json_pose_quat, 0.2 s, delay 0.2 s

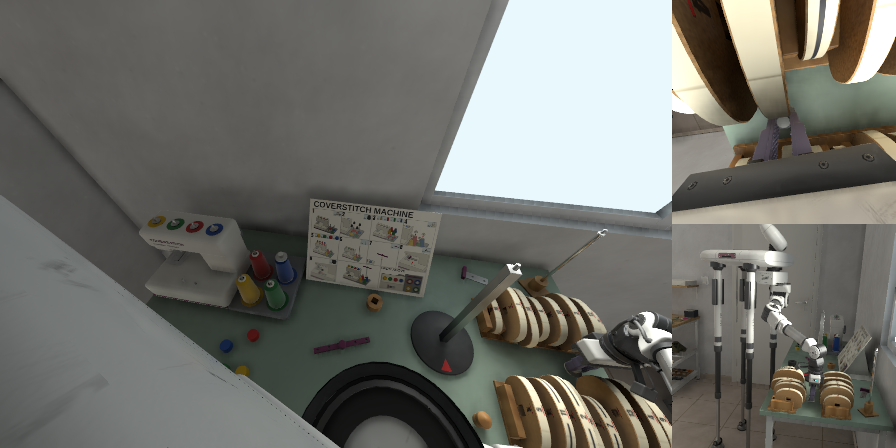R 679 -460 783, -4 -1 -100, -39 92 0, 17. Base. Head 29 46. Camera 241 39 1479, 61 33 -72, 48 -88 0
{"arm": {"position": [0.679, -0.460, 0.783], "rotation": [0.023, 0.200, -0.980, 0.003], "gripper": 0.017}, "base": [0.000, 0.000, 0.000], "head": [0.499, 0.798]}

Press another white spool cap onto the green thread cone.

{"arm": {"position": [0.686, -0.459, 0.818], "gripper": 0.000}}
